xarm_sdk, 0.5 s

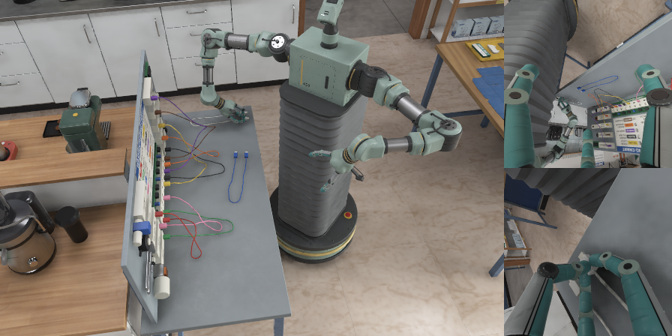R 96 -420 21, -50 50 -70, 50 -50 -71, 5, tips 0 -4 141, 14 3 145, -14 3 144. L 383 230 286, -2 -53 -85, 88 39 -27, 142, tips 0 82 147, 71 -41 147, -71 -41 147. Base. Camera 1378 679 1491, -52 -43 -74, -60 80 -4
right.set_servo_cartesian([95.7, -419.8, 21.4, -134.7, 0.2, 45.0])
right.set_gripper_position(32)
right.move_thumb(0.0, -4.0, 140.5)
right.move_index(13.5, 2.6, 144.6)
right.move_middle(-13.9, 2.8, 144.4)
left.set_servo_cartesian([383.2, 229.8, 285.6, -162.4, 27.2, 122.2])
left.set_gripper_position(850)
left.move_thumb(0.0, 82.0, 146.6)
left.move_index(71.1, -41.0, 146.5)
left.move_middle(-71.1, -41.0, 146.5)
base.move(0.0, 0.0, 0.0)

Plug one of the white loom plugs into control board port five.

right.set_servo_cartesian([96.3, -420.3, 122.1, -134.8, 0.1, 45.0])
right.set_gripper_position(101)
right.move_thumb(0.0, 7.8, 132.6)
right.move_index(-19.5, -8.4, 119.6)
right.move_middle(19.1, -9.2, 119.4)
left.set_servo_cartesian([382.7, 229.8, 285.8, -162.4, 27.2, 122.2])
